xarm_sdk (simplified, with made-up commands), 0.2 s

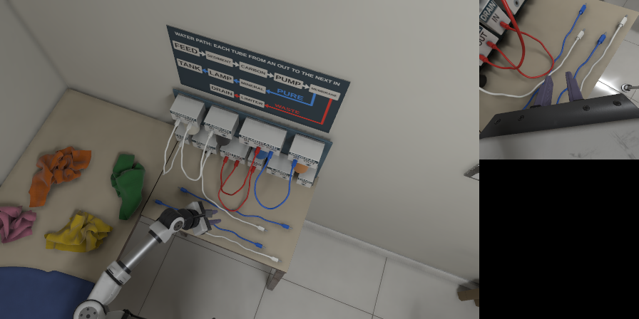R 660 105 119, 40 -51 -76, -82 -57 -4, 26. Base. Camera 302 -85 1535, 39 10 -91, 24 -97 -1
arm.set_servo_cartesian([659.7, 104.6, 119.3, -177.0, -40.0, -56.8])
arm.set_gripper_position(203)
base.move(0.0, 0.0, 0.0)

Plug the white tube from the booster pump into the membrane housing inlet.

arm.set_servo_cartesian([656.6, 61.1, 112.0, -179.3, -42.7, -64.4])
base.move(0.1, 0.0, 0.0)
